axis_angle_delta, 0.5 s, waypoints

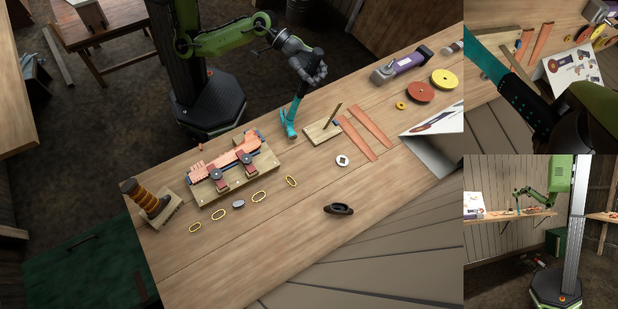R 613 -400 1068, 63 -78 0, 69 56 -46, 0, tips 16 47 118, 20 56 123, 4 55 122, -12 59 121. Base. Camera 605 -942 1623, -18 39 -90, 92 40 -1

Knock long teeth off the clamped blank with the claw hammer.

position: 0.3 -0.2 0.0; rotation: -0.69 -0.58 0.44 2.3; thumb: -0.2 -0.6 0.4; index: 0.0 -0.4 0.1; middle: 0.0 0.2 0.2; ring: 0.0 -0.6 0.0
base: 0.0 0.0 0.1
